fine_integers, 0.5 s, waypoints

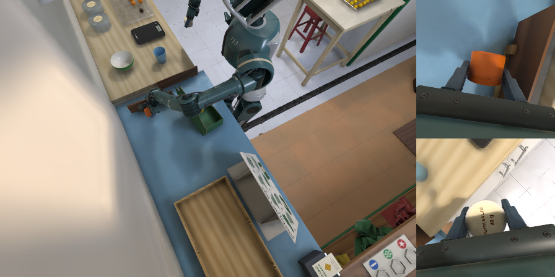R 350 -421 200, 40 -7 -91, -17 -99 1, 58. L 609 159 54, 39 -6 -92, 35 -91 21, 57. Base. Camera 289 799 1129, -2 -37 -93, -100 7 0
35007,-42126,19954,30208,-2521,6480,5754,60901,15860,5367,28901,5897,5705,5739,0,0,0

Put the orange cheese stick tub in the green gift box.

34989,-42122,19980,30204,-2522,6481,5180,60224,17811,11229,28901,5901,5706,5147,0,0,-4
